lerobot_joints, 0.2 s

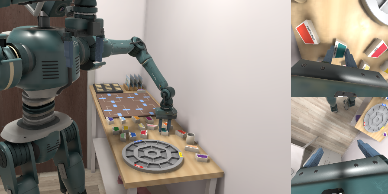R joints 137 33 -97 106 -47 98 -107, 336 -105 503, 0 0 -100, 0 100 0, 110. L joints 85 90 -131 89 -89 45 -48, 276 558 26, 0 -1 -100, -73 -69 1, 33. Torso joints 487. Base. Camera 940 -722 683, -50 81 -32, 83 55 7
{"right_j1.pos": 137.2, "right_j2.pos": 33.4, "right_j3.pos": -97.4, "right_j4.pos": 105.9, "right_j5.pos": -47.1, "right_j6.pos": 97.7, "right_j7.pos": -107.2, "right_grip.pos": 100, "left_j1.pos": 85.2, "left_j2.pos": 89.5, "left_j3.pos": -130.6, "left_j4.pos": 89.4, "left_j5.pos": -88.8, "left_j6.pos": 44.9, "left_j7.pos": -47.5, "left_grip.pos": 30, "t1.pos": 486.5, "forward.pos": 0.0, "left.pos": 0.0, "turn_left.pos": 0.0}

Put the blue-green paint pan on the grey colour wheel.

{"right_j1.pos": 137.2, "right_j2.pos": 33.4, "right_j3.pos": -97.4, "right_j4.pos": 105.9, "right_j5.pos": -47.1, "right_j6.pos": 97.7, "right_j7.pos": -107.1, "right_grip.pos": 100, "left_j1.pos": 86.6, "left_j2.pos": 92.1, "left_j3.pos": -128.4, "left_j4.pos": 91.5, "left_j5.pos": -90.6, "left_j6.pos": 48.4, "left_j7.pos": -47.2, "left_grip.pos": 26, "t1.pos": 486.6, "forward.pos": 0.0, "left.pos": 0.0, "turn_left.pos": 0.0}
